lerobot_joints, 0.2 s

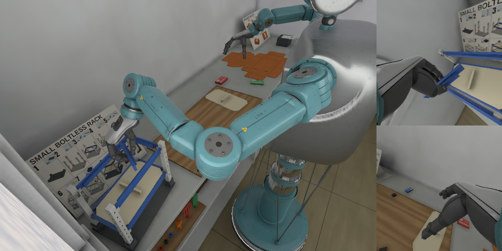R joints 57 91 -54 133 69 -50 67, 411 -301 354, 8 39 -92, 99 -15 2, 96, tips 15 -12 123, 21 106 124, 4 106 125. L joints 71 66 -56 94 47 -104 75, 476 507 342, -14 -1 -99, -47 -88 7, 10, tips 14 -33 124, 21 -58 124, 5 -59 125. Torso joints 406. Base. Camera 69 797 835, 40 -65 -65, -88 -48 -6
{"right_j1.pos": 56.8, "right_j2.pos": 90.9, "right_j3.pos": -53.7, "right_j4.pos": 133.3, "right_j5.pos": 68.7, "right_j6.pos": -50.1, "right_j7.pos": 67.0, "right_grip.pos": 100, "right_thumb_x.pos": 15.1, "right_thumb_y.pos": -12.0, "right_thumb_z.pos": 123.1, "right_index_x.pos": 21.2, "right_index_y.pos": 105.6, "right_index_z.pos": 124.2, "right_middle_x.pos": 4.1, "right_middle_y.pos": 106.3, "right_middle_z.pos": 125.3, "left_j1.pos": 70.6, "left_j2.pos": 66.2, "left_j3.pos": -55.9, "left_j4.pos": 93.6, "left_j5.pos": 47.1, "left_j6.pos": -104.0, "left_j7.pos": 74.7, "left_grip.pos": 11, "left_thumb_x.pos": 14.3, "left_thumb_y.pos": -33.1, "left_thumb_z.pos": 124.3, "left_index_x.pos": 21.4, "left_index_y.pos": -58.4, "left_index_z.pos": 124.5, "left_middle_x.pos": 4.8, "left_middle_y.pos": -58.7, "left_middle_z.pos": 124.9, "t1.pos": 405.5, "forward.pos": 0.0, "left.pos": 0.0, "turn_left.pos": 0.0}

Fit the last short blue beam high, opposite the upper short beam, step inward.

{"right_j1.pos": 56.7, "right_j2.pos": 90.8, "right_j3.pos": -53.8, "right_j4.pos": 133.2, "right_j5.pos": 68.6, "right_j6.pos": -50.0, "right_j7.pos": 67.0, "right_grip.pos": 100, "right_thumb_x.pos": 15.0, "right_thumb_y.pos": -12.0, "right_thumb_z.pos": 123.1, "right_index_x.pos": 21.2, "right_index_y.pos": 105.6, "right_index_z.pos": 124.3, "right_middle_x.pos": 4.0, "right_middle_y.pos": 106.3, "right_middle_z.pos": 125.3, "left_j1.pos": 73.7, "left_j2.pos": 63.6, "left_j3.pos": -58.2, "left_j4.pos": 79.7, "left_j5.pos": 43.5, "left_j6.pos": -101.2, "left_j7.pos": 74.3, "left_grip.pos": 0, "left_thumb_x.pos": 14.1, "left_thumb_y.pos": -44.2, "left_thumb_z.pos": 120.8, "left_index_x.pos": 21.0, "left_index_y.pos": -52.5, "left_index_z.pos": 122.4, "left_middle_x.pos": 4.9, "left_middle_y.pos": -53.5, "left_middle_z.pos": 122.7, "t1.pos": 406.2, "forward.pos": 0.0, "left.pos": 0.0, "turn_left.pos": 0.0}
